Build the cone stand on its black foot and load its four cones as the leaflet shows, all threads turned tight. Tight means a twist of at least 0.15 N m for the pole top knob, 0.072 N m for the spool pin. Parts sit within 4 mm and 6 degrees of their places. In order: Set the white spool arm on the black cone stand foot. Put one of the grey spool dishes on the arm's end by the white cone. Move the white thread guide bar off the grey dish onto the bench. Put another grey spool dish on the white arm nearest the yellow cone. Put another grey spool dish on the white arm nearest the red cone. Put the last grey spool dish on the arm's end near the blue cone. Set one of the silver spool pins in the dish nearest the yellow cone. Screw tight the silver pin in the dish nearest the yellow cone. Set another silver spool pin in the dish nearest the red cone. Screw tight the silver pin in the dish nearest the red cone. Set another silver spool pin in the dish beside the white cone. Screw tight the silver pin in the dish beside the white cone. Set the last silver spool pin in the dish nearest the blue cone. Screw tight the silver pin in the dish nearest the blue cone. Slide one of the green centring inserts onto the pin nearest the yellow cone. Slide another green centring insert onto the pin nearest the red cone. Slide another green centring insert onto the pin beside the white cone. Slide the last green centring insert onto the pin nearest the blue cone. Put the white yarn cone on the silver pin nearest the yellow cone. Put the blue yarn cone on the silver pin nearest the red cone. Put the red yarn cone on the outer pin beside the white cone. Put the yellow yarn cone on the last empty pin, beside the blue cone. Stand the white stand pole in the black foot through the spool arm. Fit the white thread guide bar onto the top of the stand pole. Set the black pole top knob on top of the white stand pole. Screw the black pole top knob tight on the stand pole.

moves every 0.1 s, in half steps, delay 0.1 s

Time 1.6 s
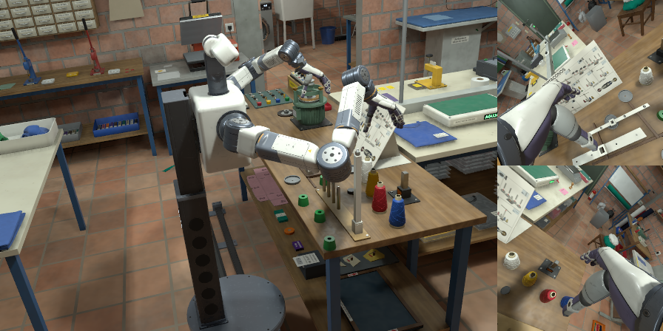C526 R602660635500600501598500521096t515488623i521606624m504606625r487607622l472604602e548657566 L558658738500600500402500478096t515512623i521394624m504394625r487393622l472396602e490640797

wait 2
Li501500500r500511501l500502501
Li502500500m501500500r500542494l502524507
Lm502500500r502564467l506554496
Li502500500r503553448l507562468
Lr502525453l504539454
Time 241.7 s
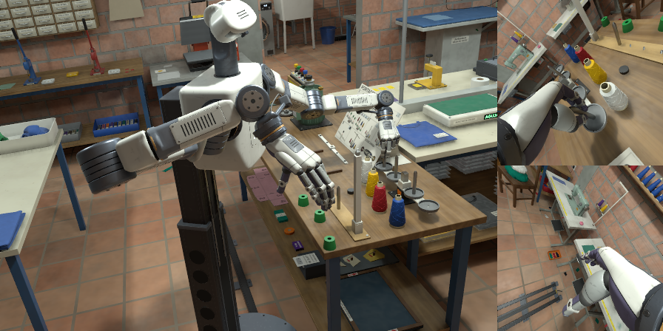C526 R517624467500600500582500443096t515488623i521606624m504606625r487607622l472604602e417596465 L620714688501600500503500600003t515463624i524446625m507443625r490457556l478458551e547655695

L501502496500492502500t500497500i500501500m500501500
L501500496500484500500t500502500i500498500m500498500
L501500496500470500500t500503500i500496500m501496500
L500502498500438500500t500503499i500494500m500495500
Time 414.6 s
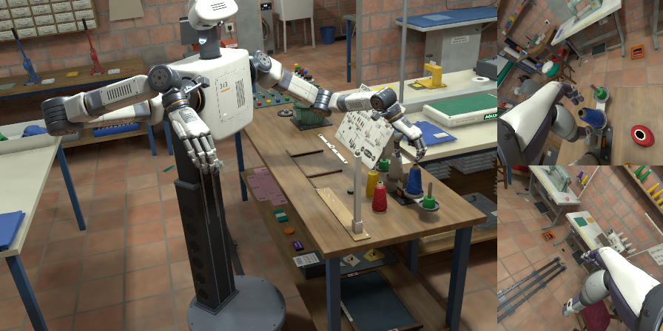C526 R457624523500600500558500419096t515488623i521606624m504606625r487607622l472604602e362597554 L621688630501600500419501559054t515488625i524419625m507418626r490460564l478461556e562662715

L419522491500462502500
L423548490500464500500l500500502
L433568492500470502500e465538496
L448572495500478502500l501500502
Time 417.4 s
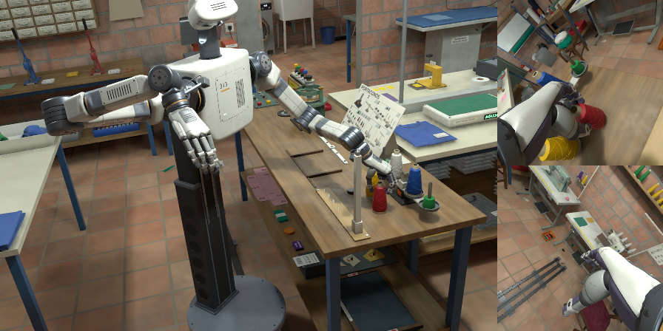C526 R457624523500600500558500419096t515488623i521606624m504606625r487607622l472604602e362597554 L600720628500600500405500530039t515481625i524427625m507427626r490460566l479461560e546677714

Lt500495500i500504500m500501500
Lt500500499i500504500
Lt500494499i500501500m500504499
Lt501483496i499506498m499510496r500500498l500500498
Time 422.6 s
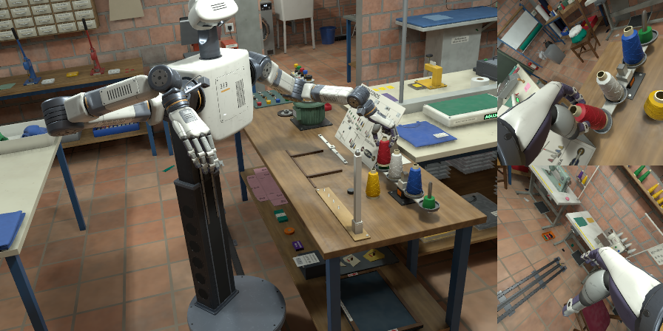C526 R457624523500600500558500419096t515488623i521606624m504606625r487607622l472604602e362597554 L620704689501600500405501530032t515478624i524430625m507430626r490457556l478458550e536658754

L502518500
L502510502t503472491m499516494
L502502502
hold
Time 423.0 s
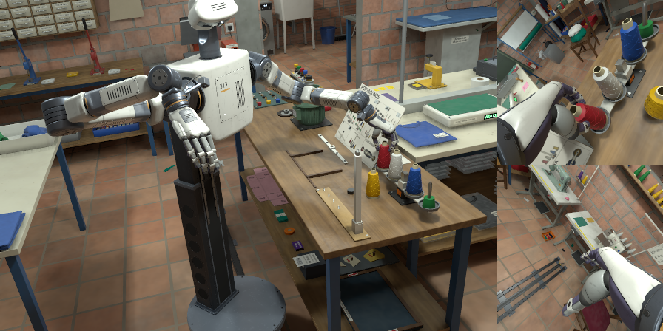C526 R457624523500600500558500419096t515488623i521606624m504606625r487607622l472604602e362597554 L620707689501600500405501530032t515478624i524430625m507430626r490457556l478458550e536659753

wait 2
Lt502484496i499508498m500509497
Lt500499500i500501500m500501500
L500498500t500502500i500498500m500498500
L500494500t500503500i500496500m500496500
L500474500t500508500i500490500m500490500r500501502l500501501
L497452496t500510500i500489500m500489499r500502504l500501503
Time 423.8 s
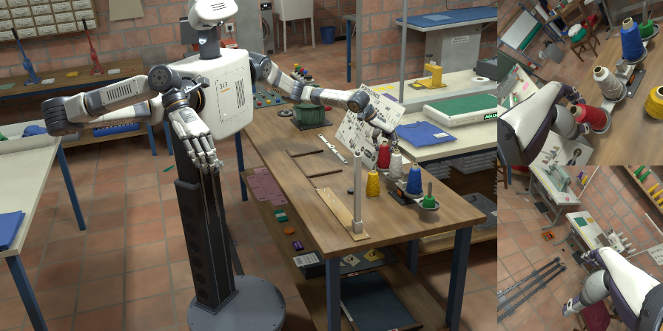C526 R457624523500600500558500419096t515488623i521606624m504606625r487607622l472604602e362597554 L620707689501600500405501530037t515481624i524428625m507428626r490457556l478458550e536659753

L488434482t500507500i499493500m500493499r500504505l501502506
L477432462t500502500r500502506l500501504
L461444434r500500504e526494485
L449466412r500500502l500500502
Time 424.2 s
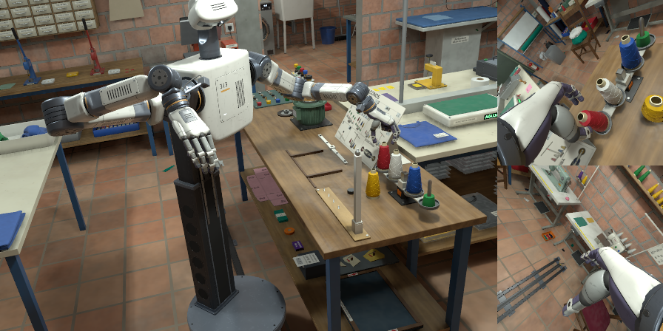C526 R457624523500600500558500419096t515488623i521606624m504606625r487607622l472604602e362597554 L617694684502600500405501530055t515489624i524419625m507418625r490460562l478460556e540655753

L443496401500500502500r500500502
L443520403r500500502
L449546414r500500502l500500502
L459562432r500500502
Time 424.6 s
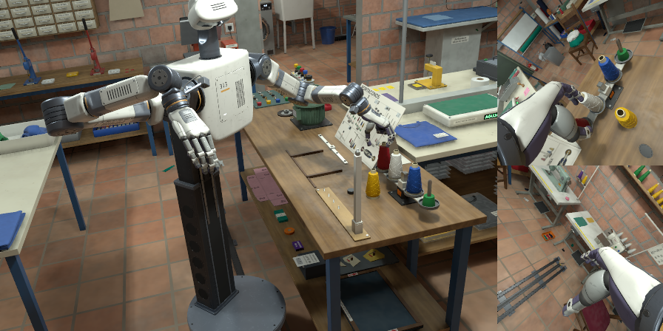C526 R457624523500600500558500419096t515488623i521606624m504606625r487607622l472604602e362597554 L607694665501600500404501530054t515488625i523419625m507418625r490460564l478460557e543664743

L470560451
L479548465498500502500l501500501
L489526484l501501501
L495512495
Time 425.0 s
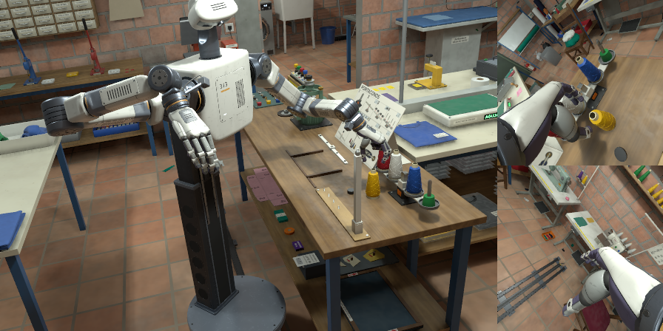C526 R457624523500600500558500419096t515488623i521606624m504606625r487607622l472604602e362597554 L601705656500600500404500530054t515488625i523419625m507418625r490460566l478460559e540670737

hold
hold
hold
L502520500
L502540500
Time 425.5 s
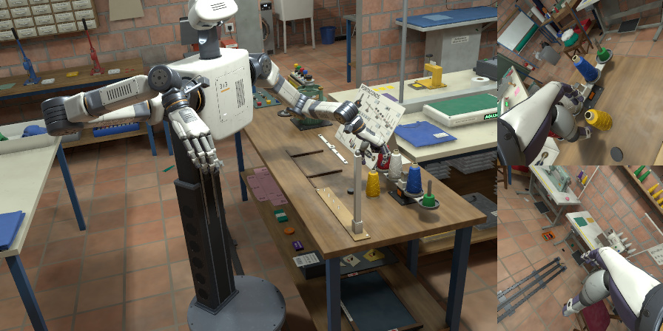C526 R457624523500600500558500419096t515488623i521606624m504606625r487607622l472604602e362597554 L601705656500600500404500530054t515488625i523419625m507418625r490460566l479461560e540670737

L500556500502502500500
L500556500
L498554500
L500544500
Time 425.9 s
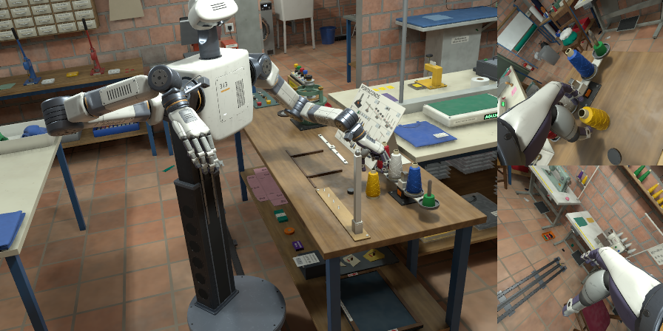C526 R457624523500600500558500419096t515488623i521606624m504606625r487607622l472604602e362597554 L601716656500600500405500531054t515488625i523419625m507418625r490460566l479461560e537673736

L500526500
hold
L500500500
hold
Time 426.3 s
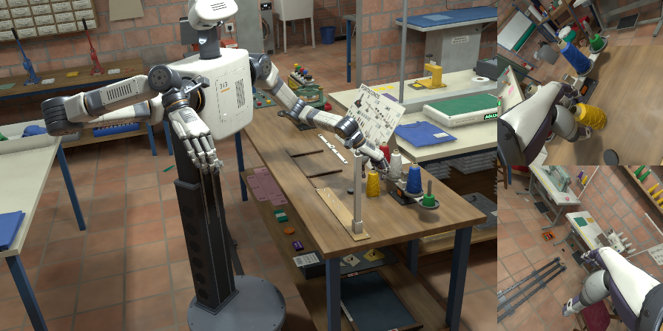C526 R457624523500600500558500419096t515488623i521606624m504606625r487607622l472604602e362597554 L601720656500600500405500530054t515488625i523419625m507418625r490460566l479461560e536674736

hold
Lt500495500i500505500m500505500
hold
Lt500495500i500505500
Lt500496500i500505500m500505500
Lt500496500i500505500
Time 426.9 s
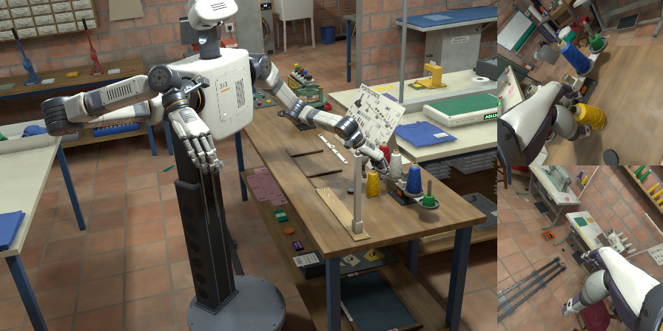C526 R457624523500600500558500419096t515488623i521606624m504606625r487607622l472604602e362597554 L601720656500600500405500530045t515484625i523423625m507423625r490460566l479461560e536674736

Lt500496500i500505500m500504500
Lt500496500i500505500m500504500
Lt500496500i500505500m500504500
Lt500500499i500499500m500505500
Lt500493498i500502499m499502499
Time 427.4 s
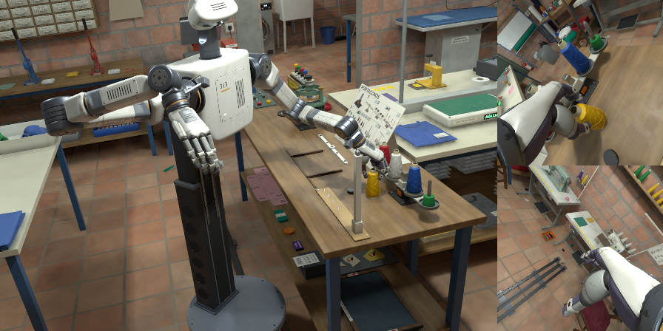C526 R457624523500600500558500419096t515488623i521606624m504606625r487607622l472604602e362597554 L601720656500600500405500530035t515480625i524430626m507429625r490460566l479461560e536674736

Lt501482496i499507498m499506498r500500497l500500498
Lt502473493i499512497m499509496l501500497
L500492500t502480495i499509498m500508497r500500497
L500476500i499510498m500509497r500500497l501499497
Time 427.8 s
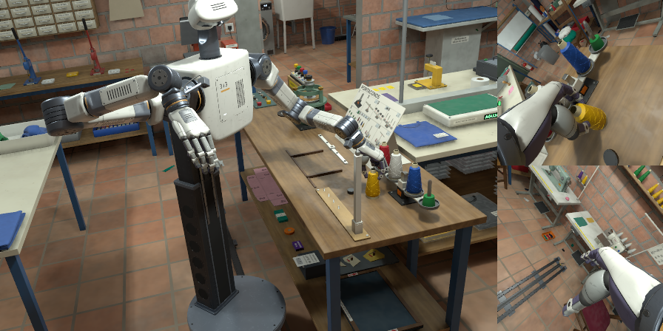C526 R457624523500600500558500419096t515488623i521606624m504606625r487607622l472604602e362597554 L601720656500600500405500530032t515477624i524430625m506429625r490460564l479461557e536674736

L500464500r500500497
L500460500m500510497r500500497l500500498
L500468500t501479495i499511498r500500497l500500498
Lt502477494i498513497m500512496l500500498
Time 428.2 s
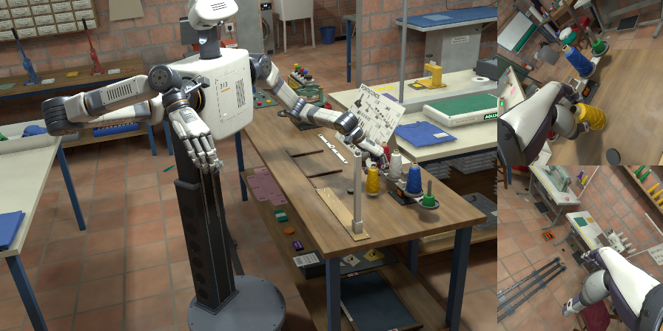C526 R457624523500600500558500419096t515488623i521606624m504606625r487607622l472604602e362597554 L601715656500600500405500531032t515477624i524430625m506429625r490460561l479460555e537673737

Lt502474492i498514496m499513495r500499497l500499498
Lt502473492i498514496l500499498
hold
L500496498r499499499l500499499
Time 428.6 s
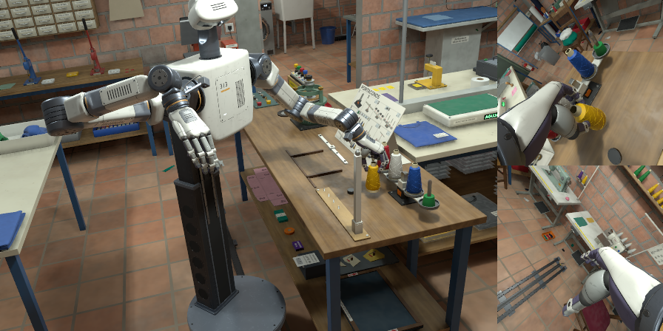C526 R457624523500600500558500419096t515488623i521606624m504606625r487607622l472604602e362597554 L601713656500600500405500530032t515477624i524430625m506429625r491459557l479459552e538672737

L505478493
L512456486
L520428476r500498499l500499499
L523412471e547484469
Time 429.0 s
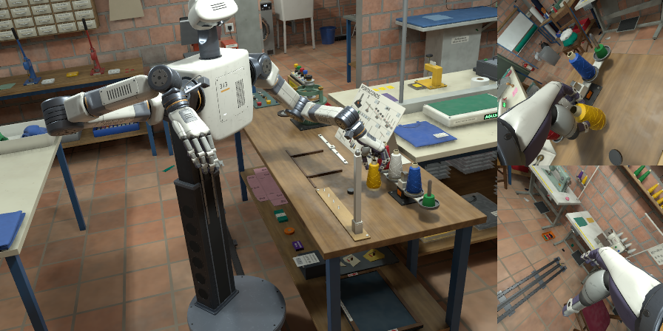C526 R457624523500600500558500419096t515488623i521606624m504606625r487607622l472604602e362597554 L602707654500600500405500530032t514477624i524430625m506429625r490459557l478459551e542672734

L526400467e554480461
L526396465e556478453
L528394462498500500500e557478445
L531394460
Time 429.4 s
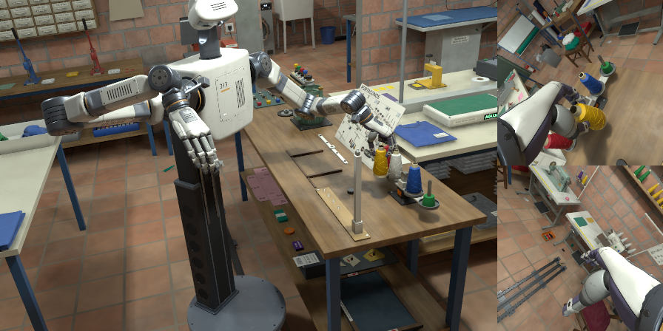C526 R457624523500600500558500419096t515488623i521606624m504606625r487607622l472604602e362597554 L607688648500600500405500530032t514477624i524430625m506429625r490457556l478458551e552667725

L539408450
L549426434
L561456421500500498500
L567480414
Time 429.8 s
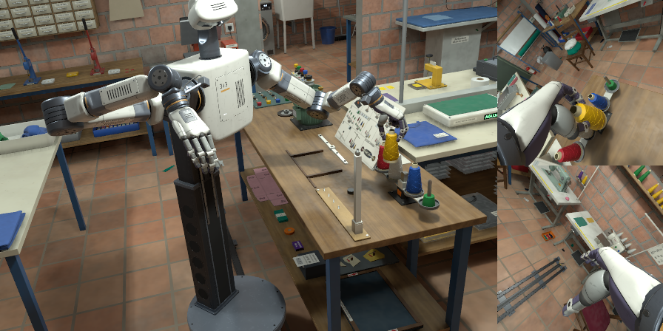C526 R457624523500600500558500419096t515488623i521606624m504606625r487607622l472604602e362597554 L616671637500600500405500530032t514477624i524430625m506429625r490457556l478458551e563662709

L571502409498500498500
L571514409
L564526417498498498500
L557530426
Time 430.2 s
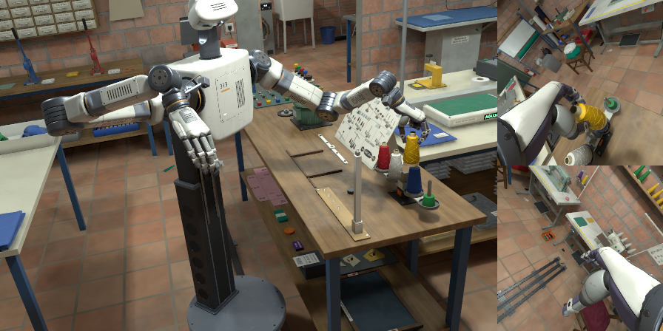C526 R457624523500600500558500419096t515488623i521606624m504606625r487607622l472604602e362597554 L629672620500600499405500530032t514477624i524430625m506429625r490457556l478458551e567658691

L546530441
L535524457
L518516478
hold
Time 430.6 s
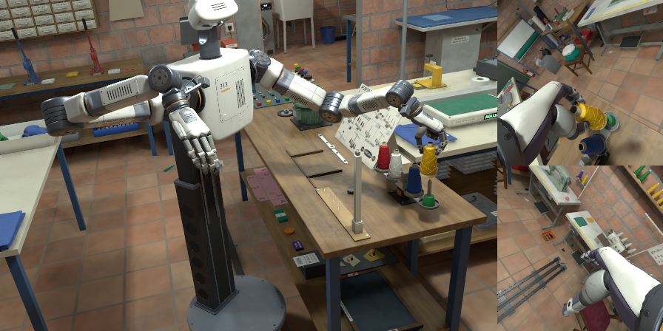C526 R457624523500600500558500419096t515488623i521606624m504606625r487607622l472604602e362597554 L638677609501600499405501530032t514477624i524430625m506429625r490457556l478458551e568655681

L500502500
L500500502498500498500
L500500500
hold
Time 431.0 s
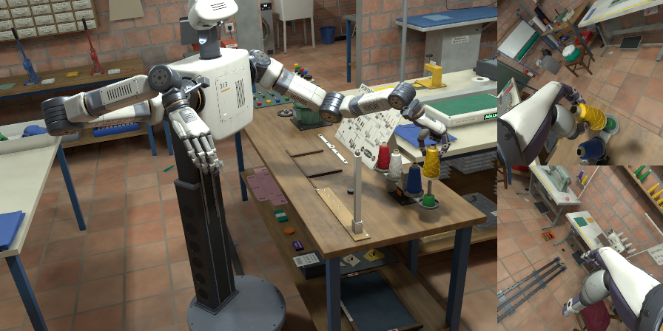C526 R457624523500600500558500419096t515488623i521606624m504606625r487607622l472604602e362597554 L638677608501600498405502530032t514477624i524430625m506429625r490457556l478458551e568655681

hold
hold
L497504507496500501500
L496512511494502501500
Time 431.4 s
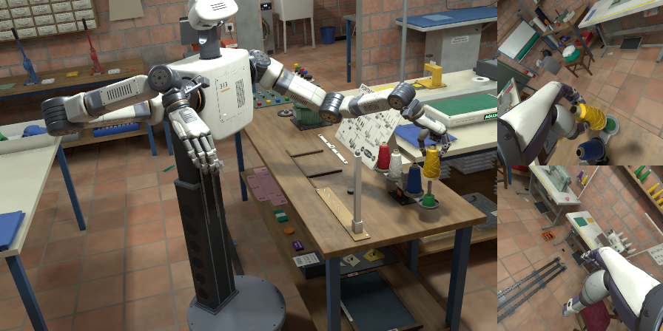C526 R457624523500600500558500419096t515488623i521606624m504606625r487607622l472604602e362597554 L638678608501600497405502530032t514477624i524430625m506429625r490457556l478458551e568656682

L498522511494502501500
L500530502
L500544498
L499556496
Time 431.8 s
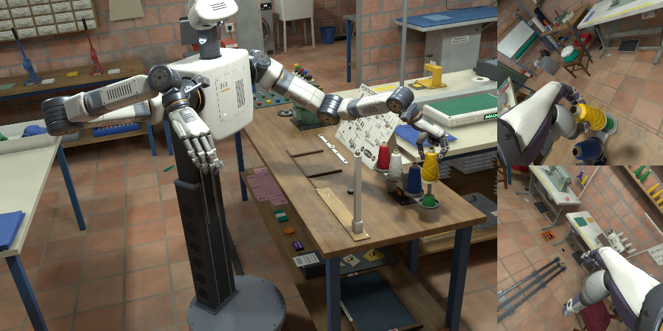C526 R457624523500600500558500419096t515488623i521606624m504606625r487607622l472604602e362597554 L638684609501600494405503531032t514477624i524430625m506429625r490457556l478458551e566659684

L500566498
L502570498t503473492i498515496m501513496
L502566498
L500560498e490512500
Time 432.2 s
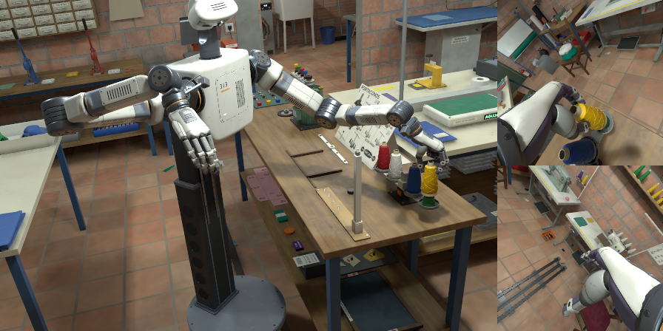C526 R457624523500600500558500419096t515488623i521606624m504606625r487607622l472604602e362597554 L638697609501600495405502531032t514477624i524431625m507430625r490457556l478458551e563663683

L500548498e494508501
L500536498
L500522498502498500500
L501512496504498501500
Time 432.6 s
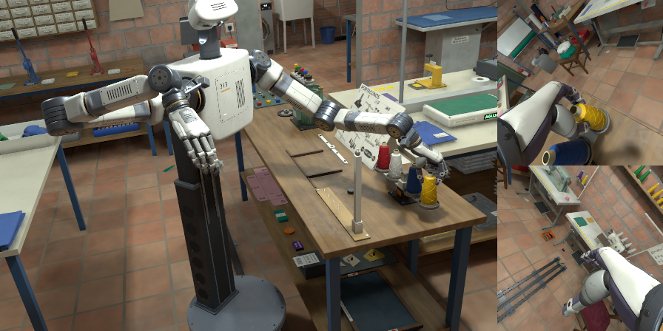C526 R457624523500600500558500419096t515488623i521606624m504606625r487607622l472604602e362597554 L638704609501600495405502531032t514477624i524431625m507430625r490457556l478458551e562664684

L501508496506500501500
L503508493
hold
L500500498502500500500
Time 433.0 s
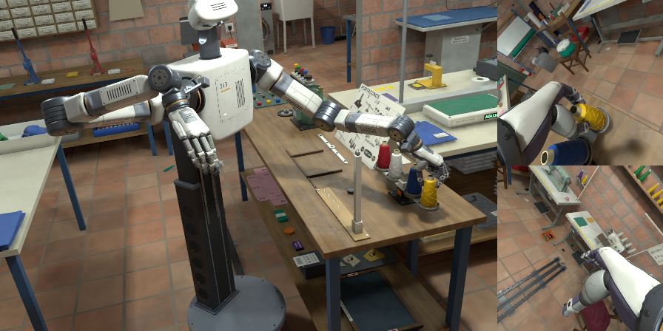C526 R457624523500600500558500419096t515488623i521606624m504606625r487607622l472604602e362597554 L638707608500600498405501530032t514477624i524431625m507430625r490457556l478458551e562663681

hold
Lt504472492
L500500500
hold
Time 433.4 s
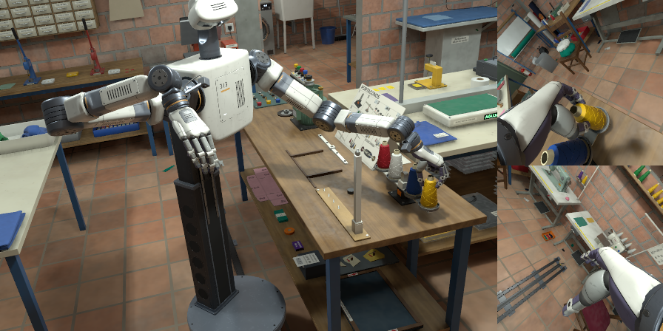C526 R457624523500600500558500419096t515488623i521606624m504606625r487607622l472604602e362597554 L638707608500600499405501530032t515477624i524431625m507430625r490457556l478458551e562663681

hold
hold
L500502500
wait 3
Lt502486497i499508498m499506498
L500500500t500501500i500501500m500501500
L500498500t500502500i500498500m500498500
L500494500t500504500i500496500m501496500
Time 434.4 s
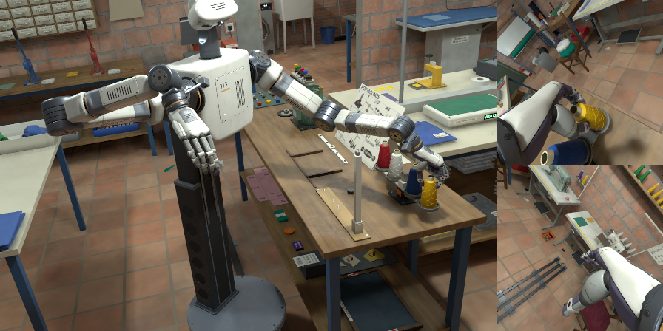C526 R457624523500600500558500419096t515488623i521606624m504606625r487607622l472604602e362597554 L638707608500600499405501530033t515478625i524430625m507429625r490457556l478458551e562663680

L500478500t500509500i500489500m500489500r500501502l500501501
L498456502498500500500t500510500i500489500m500490500r500503503l501503503
L490434510496498501500t500506500i500493500m499494500r500502506l500501504
L475424521494494501500r500501504l501502504
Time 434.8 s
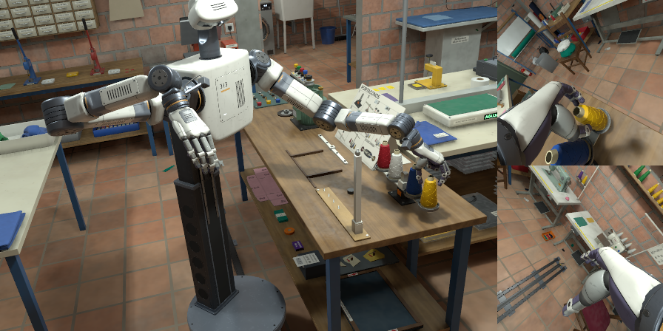C526 R457624523500600500558500419096t515488623i521606624m504606625r487607622l472604602e362597554 L638701608500600498405501530053t515488625i524419625m507419625r490459558l478460552e563662682

L454428537488490500500r500500503l501501506
L435438553482488501500t500499500r500500502
L420448562478484502500r500500502
L413450559476482502500r500500502e467534584
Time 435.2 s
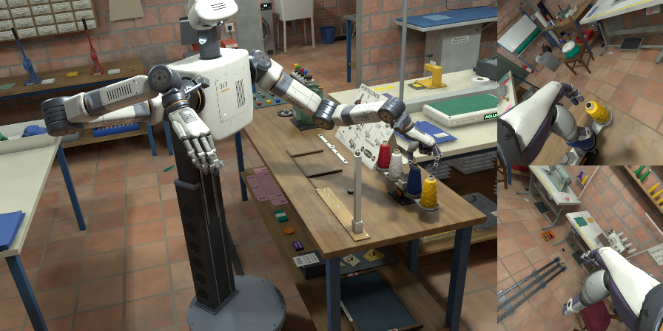C526 R457624523500600500558500419096t515488623i521606624m504606625r487607622l472604602e362597554 L628688615501599489403503523054t515488625i524419625m506418625r490460563l479461559e560668695

L405460548474480503500r500500502l500500501
L399472535472480503500r500500502
L392486518470478504500r500500502
L389496505468478504500
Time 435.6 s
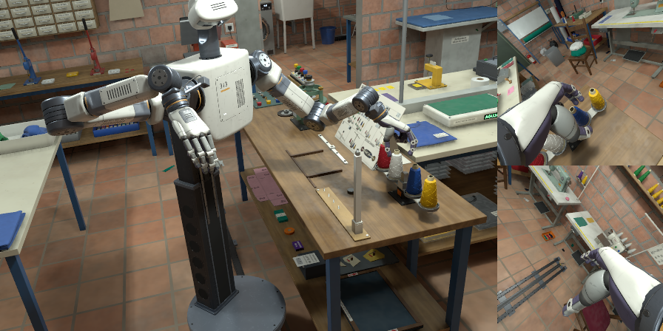C526 R457624523500600500558500419096t515488623i521606624m504606625r487607622l472604602e362596554 L610680623503596471401506509054t515488625i524419625m506418625r490460565l479461560e550676707

L388506488468478504500
L392514476470478504500
L399522458472478503500
L408526444474480503500e421544468
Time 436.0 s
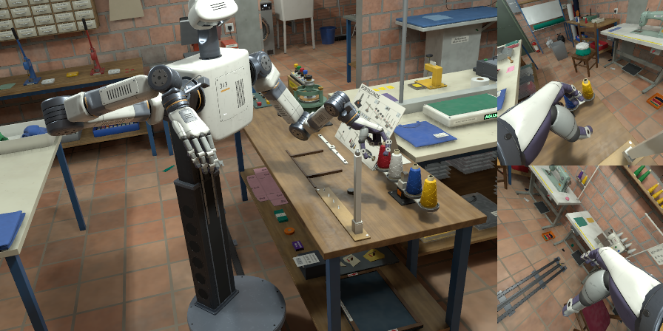C526 R457624523500600500558500419096t515488623i521606624m504606625r487607622l472604602e362596554 L589681620507588452400504493054t515488625i524419625m506418625r490460566l479461560e534686707

L417528438476484502500e426536465
L430526440478486500500e432530464
L444524451484488501500e443522468
L458518463488490500500e459514475
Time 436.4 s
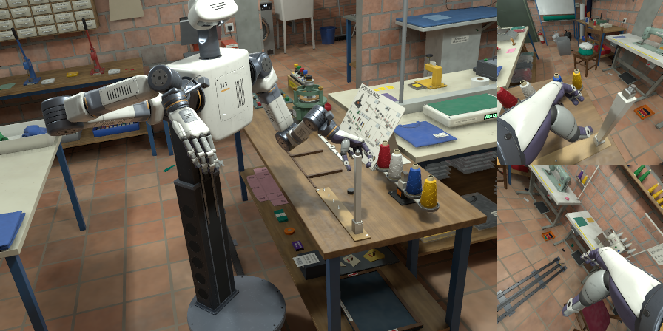C526 R457624523500600500558500419096t515488623i521606624m504606625r487607622l472604602e362597554 L575685610512580441402501482054t515488625i524419625m506418625r490460566l479461560e524691702

L478510480
hold
hold
hold
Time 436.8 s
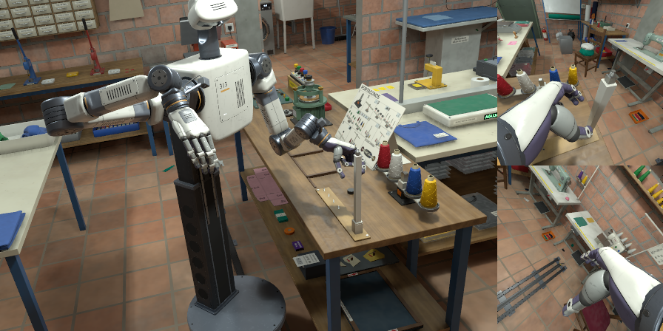C526 R457624523500600500558500419096t515488623i521606624m504606625r487607622l472604602e362597554 L570687604515577438403500478054t515488625i524419625m506419625r490460566l479461560e518693698

L500500500
hold
hold
L504516487t500495500i500505500m500505500
L508532476498500500500e512496498
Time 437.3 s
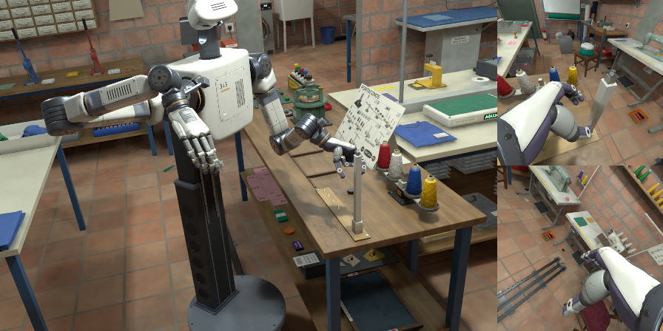C526 R457624523500600500558500419096t515488623i521606624m504606625r487607622l472604602e362597554 L570687604514577438402500478054t515488625i524419625m506419625r490460566l479461560e518693698

L508544466i500505500m500505500e524494500
L510544466t500496500i500505500m500505500e524494496
L508540468t500496500i500505500m500504500
L505534473t500499500i499500500m500501500
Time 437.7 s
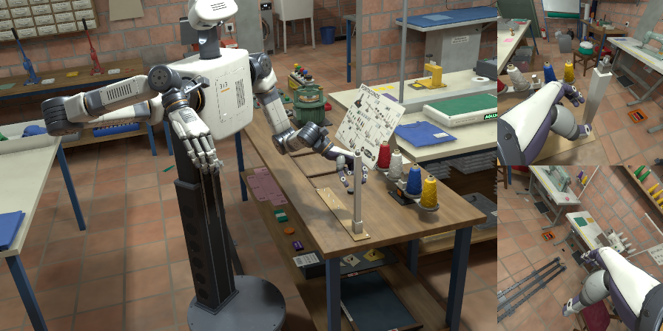C526 R457624523500600500558500419096t515488623i521606624m504606625r487607622l472604602e362597554 L571695598514576437402500478041t515482625i524425625m506425625r490460566l479461560e521692697

L503520483t500494499i499503499m500503499r500500499l500500499
Lt500500499i500501500m500500501r499500500l500499500
Lt500495499i500504500m500503500r500500499l500500499
L500500500t501491498i500505499m500504499r500500497l500500498
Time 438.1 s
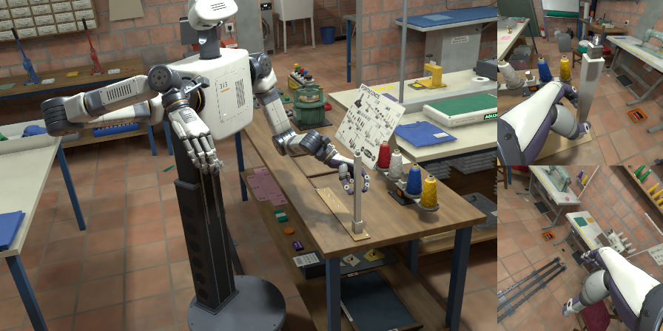C526 R457624523500600500558500419096t515488623i521606624m504606625r487607622l472604602e362597554 L572699595514576437402500478035t515478624i523428625m506428625r490460565l479461559e521693696

Lt500502501i500499500m500501500r500500501l501500500
Lt500498501i500504500m500504500l500500501
Lt499500501i500502501r500500502
Lt500496500m500505500
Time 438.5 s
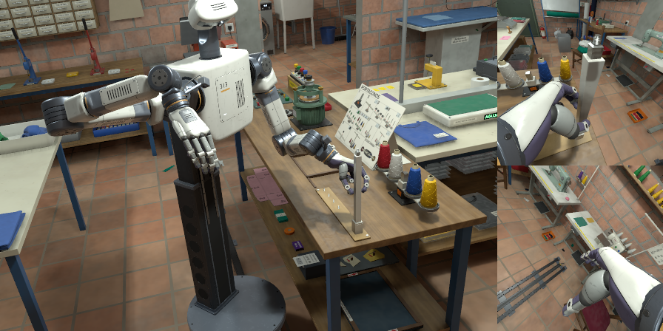C526 R457624523500600500558500419096t515488623i521606624m504606625r487607622l472604602e362597554 L572699595514576437402500478030t515476624i524431625m506431625r490460566l479461559e521693695

Lt500496500i500504500m500505500
Lt500496500i500505500m500504500
Lt500496500i500505500m500505500
Lt500496500i500505500m500505500
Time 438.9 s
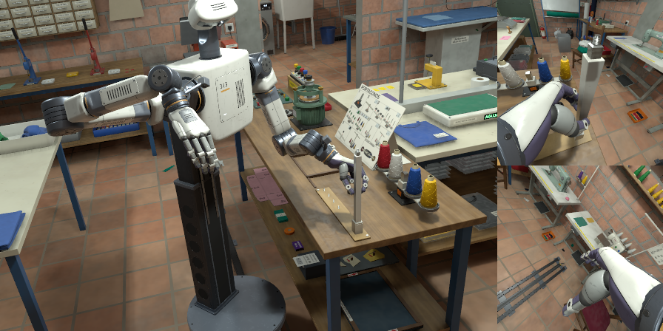C526 R457624523500600500558500419096t515488623i521606624m504606625r487607622l472604602e362597554 L572699595514576437402500478021t515472624i523435625m506436625r490460566l478461560e521693695

Lt500499500i500505500m500505500
Lt500496499i500502499m500502499
Lt501484495i499506498m499506497r500500498l501500498
Lt503473490i498510496m499510495r500500497
